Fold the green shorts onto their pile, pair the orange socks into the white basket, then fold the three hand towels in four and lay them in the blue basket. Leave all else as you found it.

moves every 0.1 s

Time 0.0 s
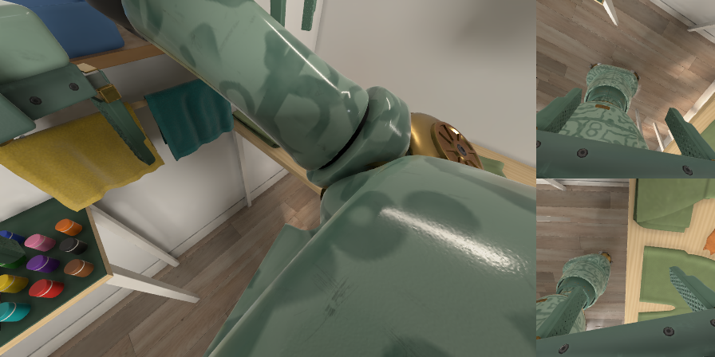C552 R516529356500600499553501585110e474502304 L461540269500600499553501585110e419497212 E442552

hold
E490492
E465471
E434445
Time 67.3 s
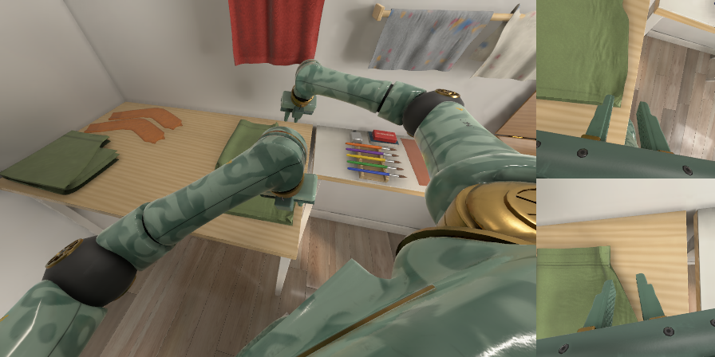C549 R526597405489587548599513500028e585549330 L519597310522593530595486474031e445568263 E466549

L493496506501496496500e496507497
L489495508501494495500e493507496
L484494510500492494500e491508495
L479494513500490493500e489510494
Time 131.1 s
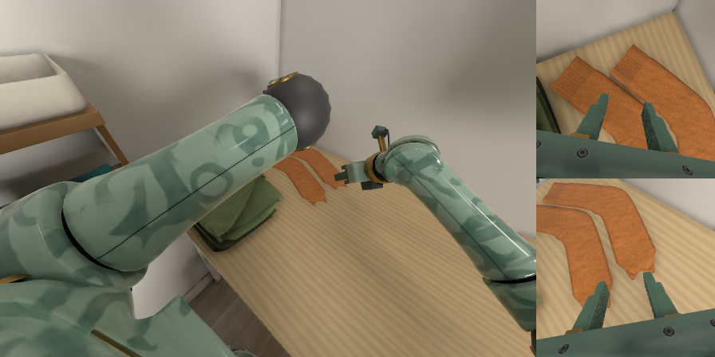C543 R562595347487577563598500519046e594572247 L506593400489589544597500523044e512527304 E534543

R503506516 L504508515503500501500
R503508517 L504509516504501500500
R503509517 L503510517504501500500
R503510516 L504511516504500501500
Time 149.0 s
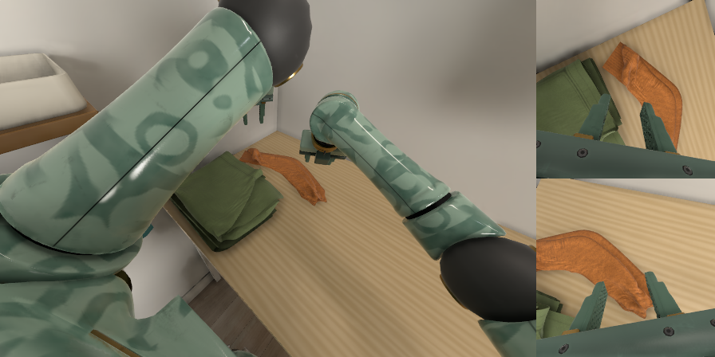C543 R541585354512585551597500477051e567557264 L490570386496598519598500522041e502506304 E534543

hold
R502499496 L501499499500501500500
R505499493499501501500 L502499499500503500500
R509500489499502501500 L504499500500505500500
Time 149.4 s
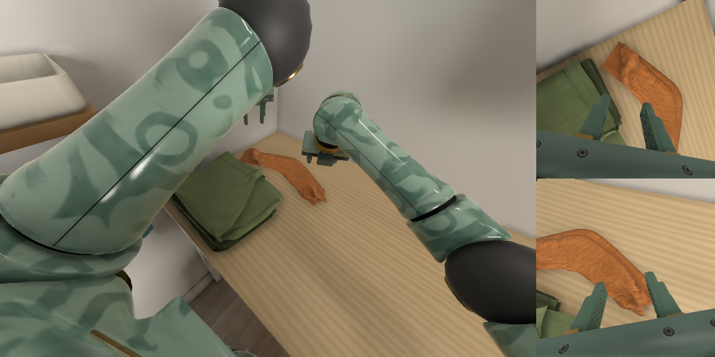C543 R542585352512586550597500477051e569557264 L490570386496598519598500520041e502506304 E534543

R512500485499502501500e518504495 L504500500500506500500
R515499481499502501500 L505500500500508500500
R518499478498502500500 L507500499500509500503e498497500
R520500475498503501500 L508501499500510500500
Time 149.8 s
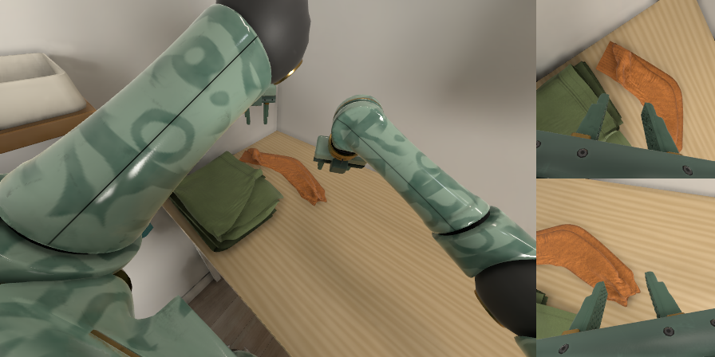C543 R550585343513587548596501473051e578560260 L493570386499598519600500506044e502506304 E534543

R521500474498503501500 L508501500500511500500
R522499473497503501500 L509502500500512500500
R522499473497503501500 L509503499500512500503
R521500473497503501500 L509503499500511500500
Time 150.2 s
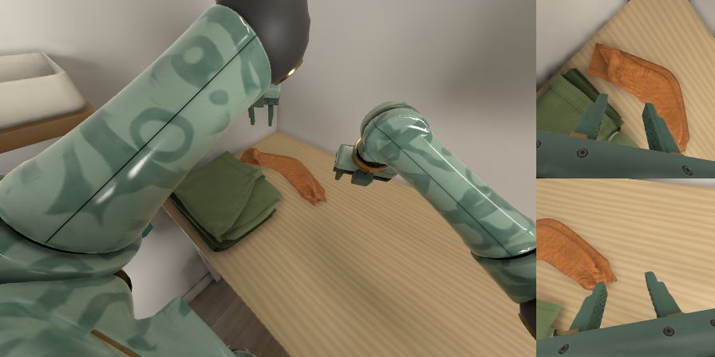C543 R559585332514588545595501469051e589563254 L497571387502598519599500489047e502506304 E534543

R522500473497503501500 L510503499500511499500
R522500473498503501500 L510504499500511499500
R522500473498503501500 L510504498501511500503
R522499473497503501500 L511505498501511500500
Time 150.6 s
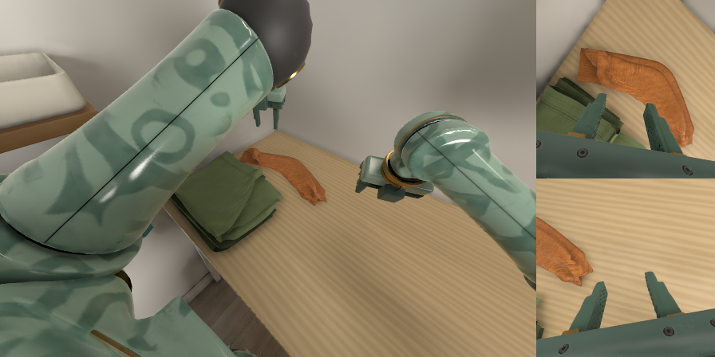C543 R569585320514590542594502465051e600564246 L501573386505598519596500472050e502507304 E534543

R522499473497504501500 L511506498500511500500
R522499473497504501500 L511506499500511500500
R522500473497503501500 L510506499500511500503e498500502
R522499473498503501500 L511506498500512500500
